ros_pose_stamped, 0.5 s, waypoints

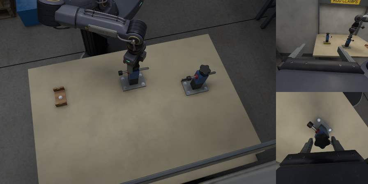R 394 -394 168, 0 0 -100, -2 100 0, 63. L 339 230 326, 69 -71 -16, -72 -69 -4, 110. Base. Camera 647 -891 1074, -17 39 -90, 87 50 5
right_pose: {position: {x: 0.3938, y: -0.3936, z: 0.1684}, orientation: {x: -0.009, y: 1.000, z: 0.002, w: 0.001}}
right_gripper: {position: 0.0630}
left_pose: {position: {x: 0.3385, y: 0.2299, z: 0.3260}, orientation: {x: 0.694, y: -0.311, z: 0.603, w: 0.240}}
left_gripper: {position: 0.1100}
base: {forward: 0.0000, left: 0.0000, turn_left: 0.000}

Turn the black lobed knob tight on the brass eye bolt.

right_pose: {position: {x: 0.3947, y: -0.3941, z: 0.1684}, orientation: {x: -0.531, y: 0.848, z: 0.001, w: -0.003}}
left_pose: {position: {x: 0.3386, y: 0.2298, z: 0.3260}, orientation: {x: 0.694, y: -0.311, z: 0.603, w: 0.240}}
